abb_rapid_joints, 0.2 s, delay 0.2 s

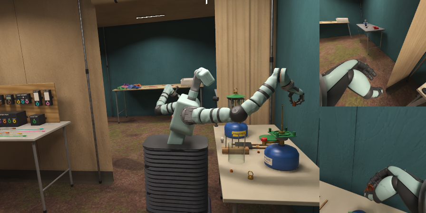R joints 100 59 -21 62 107 -114 76, 698 -287 362, 2 46 -89, 98 -17 -7, 12, tips 13 25 104, 19 49 105, 4 51 105. L joints -51 18 105 105 134 -103 71, -2 621 228, 65 -20 -74, -7 -98 19, 30, tips 13 -18 104, 18 -61 105, 3 -60 105. Torso joints 104. Base. Camera 217 -1738 638, -19 97 -18, 98 18 -7
T_ROB_R: MoveAbsJ [99.6,58.7,-21.4,62.3,106.9,-114.3,76.4], vmax, fine, tool0;
T_ROB_R: g_MoveTo 11.8;
T_ROB_R: Set_thumb [12.9,25.3,104.3];
T_ROB_R: Set_index [18.8,48.7,104.9];
T_ROB_R: Set_middle [3.6,50.7,104.9];
T_ROB_L: MoveAbsJ [-51.3,18.5,104.7,105.0,134.0,-102.8,70.9], vmax, fine, tool0;
T_ROB_L: g_MoveTo 30.1;
T_ROB_L: Set_thumb [12.8,-17.9,104.3];
T_ROB_L: Set_index [17.8,-60.7,105.2];
T_ROB_L: Set_middle [3.4,-60.5,105.4];
Set_torso [103.7];
Set_base [0.0,0.0,0.0];

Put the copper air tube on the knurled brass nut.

T_ROB_R: MoveAbsJ [93.0,68.2,-15.1,74.8,121.3,-117.3,75.1], vmax, fine, tool0;
T_ROB_R: g_MoveTo 0.4;
T_ROB_R: Set_thumb [14.6,39.0,100.1];
T_ROB_R: Set_index [17.5,39.6,101.6];
T_ROB_R: Set_middle [3.9,46.3,103.4];
T_ROB_L: MoveAbsJ [-51.3,18.5,104.7,105.1,133.8,-102.7,71.0], vmax, fine, tool0;
T_ROB_L: g_MoveTo 30.2;
T_ROB_L: Set_thumb [12.9,-17.7,104.3];
T_ROB_L: Set_index [17.7,-60.2,105.2];
T_ROB_L: Set_middle [3.5,-61.0,105.4];
